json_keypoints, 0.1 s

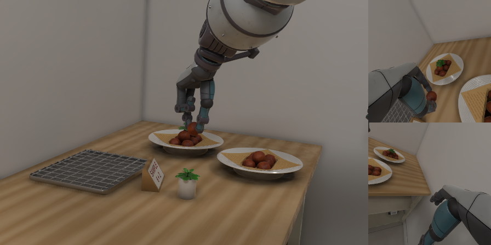R 505 63 141, 0 0 -100, 100 0 0, 119, tips 21 -14 152, 30 130 154, 6 130 155. L 700 570 118, -3 0 -100, -100 -8 3, 15, tips 21 -31 153, 24 -79 155, 9 -54 86. Base. Camera -319 1208 384, 84 -50 -22, -50 -86 6
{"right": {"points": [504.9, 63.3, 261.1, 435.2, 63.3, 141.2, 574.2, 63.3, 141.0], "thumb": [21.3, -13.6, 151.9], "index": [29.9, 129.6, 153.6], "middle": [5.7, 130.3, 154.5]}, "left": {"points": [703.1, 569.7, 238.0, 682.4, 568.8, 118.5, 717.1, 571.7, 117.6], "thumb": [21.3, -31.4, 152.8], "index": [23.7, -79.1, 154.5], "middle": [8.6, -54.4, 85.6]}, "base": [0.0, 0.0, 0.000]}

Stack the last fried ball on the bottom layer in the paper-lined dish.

{"right": {"points": [504.6, 63.1, 261.3, 435.1, 63.2, 141.3, 574.1, 63.1, 141.3]}, "left": {"points": [682.2, 516.2, 238.9, 667.0, 515.3, 119.5, 687.4, 517.0, 118.6], "thumb": [21.5, -34.2, 152.3], "index": [24.0, -75.4, 154.2], "middle": [8.5, -54.4, 85.5]}, "base": [0.0, -0.1, 0.000]}
